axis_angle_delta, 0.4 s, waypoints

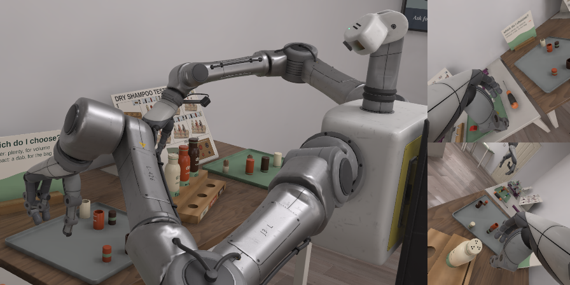R 665 -37 1010, 14 5 -99, -8 100 4, 39, tips 14 23 134, 26 79 135, 7 79 135, -11 44 71. L 446 499 1051, 0 0 -100, -100 1 0, 57, tips 13 -14 134, 26 -87 135, 7 -87 135, -11 -43 71. Base. Camera -295 1131 1497, 52 -80 -28, -82 -56 7

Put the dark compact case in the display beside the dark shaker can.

right position: -3.7 9.4 -3.3; rotation: 0.29 -0.70 0.65 7.1; thumb: 0.0 0.0 0.0; index: 0.0 0.0 0.0; middle: 0.0 0.0 0.0; ring: 0.0 0.0 0.0
left position: 0.0 0.0 0.0; gripper: 5.7; ring: 0.0 0.0 0.0
base: 0.0 0.0 0.0
